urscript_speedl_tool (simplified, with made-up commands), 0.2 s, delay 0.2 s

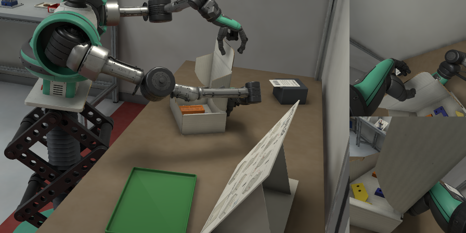R 215 694 1477, -23 92 31, -9 -34 94, 35, tips 15 21 124, 23 71 125, 7 72 125, -10 40 66, -22 39 60. L 222 460 1484, 12 99 3, -98 13 -17, 46, tips 15 -17 124, 24 -77 125, 7 -77 125, -10 -40 66, -21 -39 60. Base. Camera 748, 2 44 90, 100 -4 0

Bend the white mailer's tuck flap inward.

right: speedl(in_tool([0.000, 0.000, 0.000, 0.00, 0.00, 0.00]), a=5)
right: rq_move(161)
right: set_thumb([0.000, 0.000, 0.000])
right: set_index([0.000, 0.000, 0.000])
right: set_middle([0.000, 0.000, 0.000])
right: set_ring([0.000, 0.000, 0.000])
right: set_little([0.000, 0.000, 0.000])
left: speedl(in_tool([-0.006, 0.018, -0.005, 0.00, 0.00, -0.05]), a=5)
left: rq_move(163)
left: set_thumb([0.000, -0.007, 0.000])
left: set_index([0.000, 0.014, 0.000])
left: set_middle([-0.001, 0.014, 0.000])
left: set_ring([0.000, 0.000, 0.000])
left: set_little([0.000, 0.000, 0.000])
set_base([0.000, 0.000, 0.00])
